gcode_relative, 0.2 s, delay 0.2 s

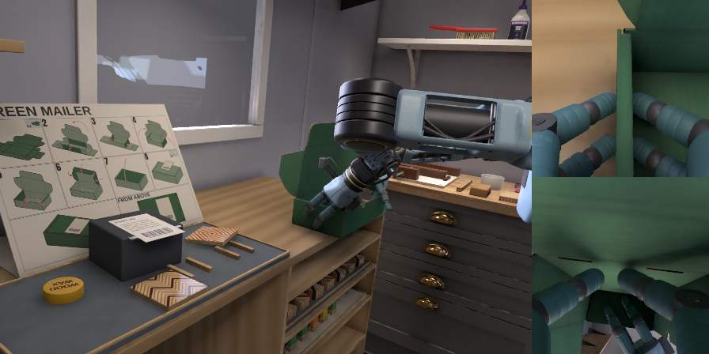R 510 -111 917, 11 80 -59, -99 3 -14, 9, tips 19 -19 131, 19 6 131, -19 94 113, -19 -90 117. L 524 94 916, 62 0 -78, 0 -100 0, 5, tips 19 13 129, 19 -9 129, -19 -9 129, -19 14 126. Base. Camera 75 956 1226, 56 -80 -22, -81 -58 8

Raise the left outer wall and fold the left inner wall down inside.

T1 G91 G1 X0.0 Y0.0 Z0.0 A0.0 B0.0 C0.0 S9.0
T2 G91 G1 X-0.3 Y-0.2 Z-0.2 A0.0 B0.0 C0.0 S0.0
T2 M100 (thumb) 0.2 -2.6 -0.1
T2 M100 (index) 0.0 4.2 -0.8
T2 M100 (middle) 0.0 4.1 0.0
T2 M100 (ring) 0.0 1.4 1.7
